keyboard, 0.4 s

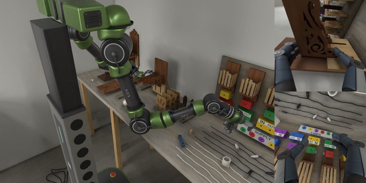R 492 675 800, 53 79 31, -73 24 64, 63, tips 0 -41 145, 12 39 146, -12 39 146. L 106 765 1528, 81 -1 -59, 2 100 0, 84, tips 0 42 145, 12 -59 145, -12 -60 145. Base. Camera 1711, -1 50 87, 100 3 0

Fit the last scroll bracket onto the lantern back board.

L> a1 r10 x15 thumb 0 13 3 index 0 -19 2 middle 0 -19 2
